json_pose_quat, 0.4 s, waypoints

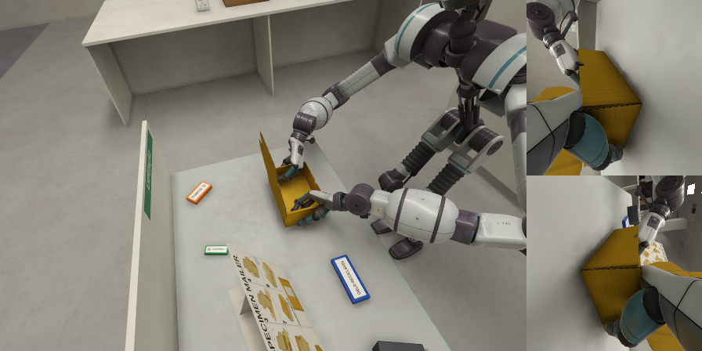R 771 -82 32, 75 -6 -66, 13 99 5, 4, tips 20 45 152, 30 68 152, 7 70 153. L 784 149 27, 79 2 -61, 1 100 4, 6, tips 22 -44 153, 30 -70 154, 6 -71 154. Base. Camera 1061 720 904, -19 -68 -71, -94 34 -8
{"right": {"position": [0.771, -0.082, 0.032], "rotation": [0.415, 0.068, 0.907, -0.003], "gripper": 0.004, "thumb": [0.020, 0.045, 0.152], "index": [0.030, 0.068, 0.152], "middle": [0.007, 0.070, 0.153]}, "left": {"position": [0.784, 0.149, 0.027], "rotation": [0.439, 0.013, 0.898, 0.016], "gripper": 0.006, "thumb": [0.022, -0.044, 0.153], "index": [0.030, -0.070, 0.154], "middle": [0.006, -0.071, 0.154]}, "base": [0.000, 0.000, 0.000]}

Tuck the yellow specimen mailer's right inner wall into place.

{"right": {"position": [0.772, -0.083, 0.033], "rotation": [0.426, 0.092, 0.898, 0.058], "gripper": 0.000, "thumb": [0.025, 0.074, 0.140], "index": [0.029, 0.055, 0.147], "middle": [0.007, 0.063, 0.149]}, "left": {"position": [0.785, 0.148, 0.019], "rotation": [0.446, 0.014, 0.895, 0.017], "gripper": 0.000, "thumb": [0.022, -0.053, 0.150], "index": [0.030, -0.069, 0.154], "middle": [0.006, -0.070, 0.153]}}
